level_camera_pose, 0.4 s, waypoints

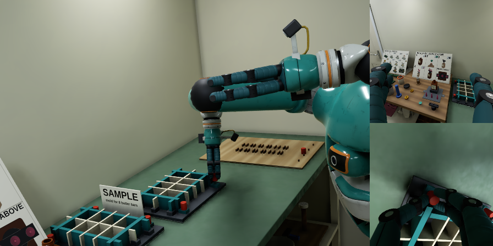R 34 538 1368, -6 96 -27, -5 -28 -96, 5, tips 0 -11 144, 12 12 146, -12 10 146. L 51 133 733, -98 7 21, 21 8 97, 126, tips 0 75 145, 12 -74 147, -12 -74 147. Base. Camera 1394, -3 25 97, 99 11 0
R509635592494596473495472404005t500500500i500500500m500500500 L513533433402507521521508597126t500500500i500500500m500500500 B500500500

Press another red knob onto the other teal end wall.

R509636592494596473495473404000t500522488i500480490m500483492
